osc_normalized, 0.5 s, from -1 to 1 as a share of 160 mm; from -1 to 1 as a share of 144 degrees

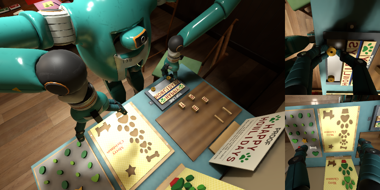R 372 -289 264, 0 0 -100, 0 100 0, 126, tips 0 -75 146, 12 74 147, -12 74 147. L 261 149 35, 0 -1 -100, 100 -3 0, 17, tips 0 17 146, 12 -18 146, -12 -17 146. Base. Camera 572 -279 664, -43 31 -85, 63 78 -3

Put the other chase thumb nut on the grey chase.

[0.000, 0.000, 0.000, 0.000, 0.000, 0.000, -1.00, 0.000, 0.000, 0.000, 0.000, 0.000, 0.000, 0.000, 0.000, 0.000, -0.005, -0.011, -0.007, -0.002, -0.001, -0.404, 0.97, 0.000, 0.000, 0.000, 0.000, 0.000, 0.000, 0.000, 0.000, 0.000, 0.000, 0.000, 0.000]
